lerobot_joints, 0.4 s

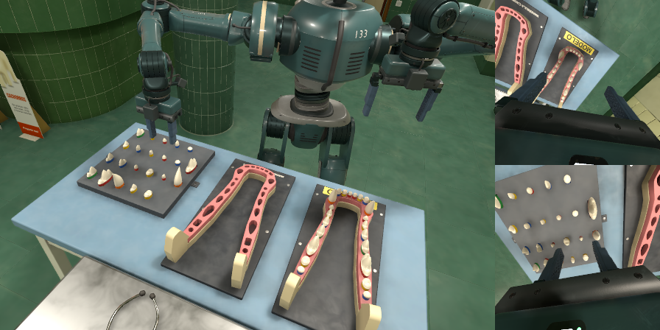R joints 32 95 -35 112 -87 85 -144, 347 -461 138, 1 1 -100, 31 95 1, 55. L joints 116 31 -90 98 -65 100 -110, 417 100 320, 0 0 -100, 0 100 0, 110. Torso joints 441. Base. Camera 1074 -199 677, -76 -2 -64, -8 99 6
{"right_j1.pos": 31.8, "right_j2.pos": 95.2, "right_j3.pos": -34.8, "right_j4.pos": 111.5, "right_j5.pos": -86.7, "right_j6.pos": 85.2, "right_j7.pos": -143.7, "right_grip.pos": 50, "left_j1.pos": 116.3, "left_j2.pos": 30.7, "left_j3.pos": -89.6, "left_j4.pos": 98.3, "left_j5.pos": -65.4, "left_j6.pos": 100.0, "left_j7.pos": -110.1, "left_grip.pos": 100, "t1.pos": 440.8, "forward.pos": 0.0, "left.pos": 0.0, "turn_left.pos": 0.0}

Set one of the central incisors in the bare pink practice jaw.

{"right_j1.pos": 27.4, "right_j2.pos": 83.8, "right_j3.pos": -37.2, "right_j4.pos": 103.7, "right_j5.pos": -98.0, "right_j6.pos": 81.2, "right_j7.pos": -144.5, "right_grip.pos": 24, "left_j1.pos": 116.3, "left_j2.pos": 30.7, "left_j3.pos": -89.6, "left_j4.pos": 98.3, "left_j5.pos": -65.4, "left_j6.pos": 100.0, "left_j7.pos": -110.1, "left_grip.pos": 100, "t1.pos": 440.8, "forward.pos": -0.1, "left.pos": 0.0, "turn_left.pos": 0.0}
